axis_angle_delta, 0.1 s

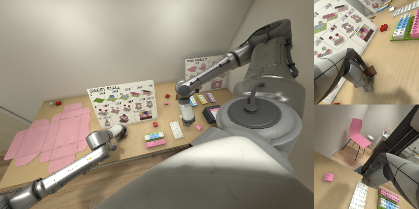R 280 -368 142, -4 -9 -100, -92 38 1, 0, tips 17 44 134, 19 57 136, 7 47 74, -11 45 66. L 485 7 6, 2 -2 -100, -55 83 -3, 14, tips 16 -29 122, 18 -71 124, 7 -47 80, -11 -44 71. Base. Head -33 52. Camera 118 -42 733, 51 -33 -79, -54 -84 0

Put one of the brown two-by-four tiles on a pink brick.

right thumb: 0.1 0.4 -0.1; index: 0.0 -0.3 -0.1; middle: 0.0 0.0 0.0; ring: 0.0 0.0 0.0
left position: 0.0 0.0 -0.1; gripper: 0.0; thumb: 0.0 -0.5 -0.1; index: 0.1 0.4 -0.2; middle: 0.0 0.0 -0.4; ring: 0.0 0.0 -0.3
base: 0.0 0.0 0.0
head: 0.2 0.0
